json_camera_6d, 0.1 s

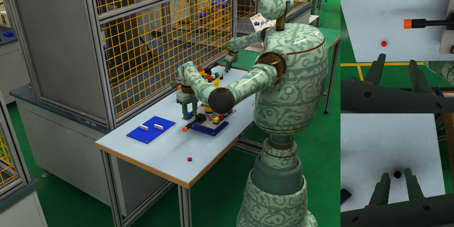R 409 -316 2497, -17 76 63, 61 -42 67, 28. L 90 6 1584, 7 87 49, 79 -35 51, 43. Base. Camera 990, -7 -87 -49
{"right": {"position": [0.409, -0.316, 2.497], "rotation": [-0.776, -0.494, 0.392, 0.609, -0.423, 0.671], "gripper": 0.028}, "left": {"position": [0.090, 0.006, 1.584], "rotation": [-0.614, -0.346, 0.709, 0.786, -0.347, 0.511], "gripper": 0.043}, "base": [0.000, 0.000, 0.000]}

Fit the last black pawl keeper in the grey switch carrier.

{"right": {"position": [0.408, -0.311, 2.502], "rotation": [-0.775, -0.496, 0.392, 0.610, -0.424, 0.669], "gripper": 0.028}, "left": {"position": [0.091, 0.006, 1.584], "rotation": [-0.614, -0.346, 0.709, 0.786, -0.347, 0.512], "gripper": 0.043}, "base": [0.000, 0.000, 0.000]}
